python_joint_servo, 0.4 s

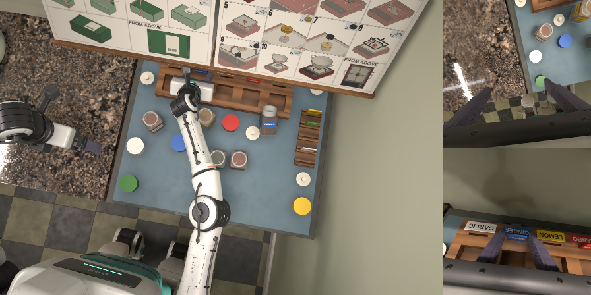R joints 97 0 -119 38 86 -41 45, 798 -66 74, 70 5 -71, 7 -100 0, 55. L joints 116 34 -81 87 -67 114 -120, 439 175 279, 0 0 -100, 0 -100 0, 128. Torso joints 370. Base. Camera 401 -239 1158, 15 3 -99, 26 -96 1
right.servo_j([1.684, 0.006, -2.072, 0.663, 1.504, -0.724, 0.794])
right.gripper.move(0.055)
left.servo_j([2.033, 0.598, -1.405, 1.523, -1.177, 1.996, -2.097])
left.gripper.move(0.128)
torso.move(0.370)
base.move(0.000, 0.000, 0.000)

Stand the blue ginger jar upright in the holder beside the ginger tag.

right.servo_j([1.716, 0.034, -2.083, 0.737, 1.483, -0.731, 0.845])
right.gripper.move(0.068)
